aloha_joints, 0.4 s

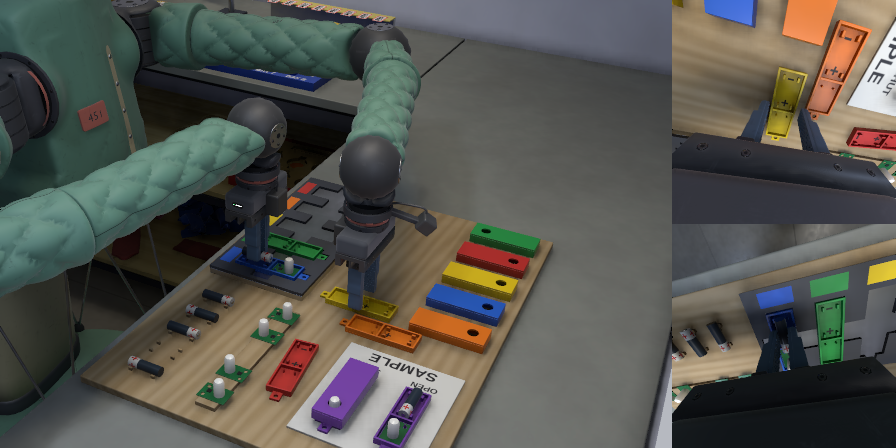R joints 99 60 -91 133 -83 92 -100, 561 -231 871, 0 0 -100, 12 99 0, 13. L joints 95 2 -90 82 94 -91 -107, 746 -266 860, 0 0 -100, -12 -99 0, 41. Torso joints 470. Camera 1012 -1268 1579, -26 83 -50, 95 32 4
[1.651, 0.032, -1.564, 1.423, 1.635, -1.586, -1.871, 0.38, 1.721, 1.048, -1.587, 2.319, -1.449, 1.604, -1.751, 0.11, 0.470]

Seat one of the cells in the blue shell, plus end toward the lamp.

[1.634, 0.032, -1.572, 1.426, 1.621, -1.576, -1.869, 0.38, 1.710, 1.050, -1.592, 2.323, -1.464, 1.597, -1.751, 0.07, 0.470]
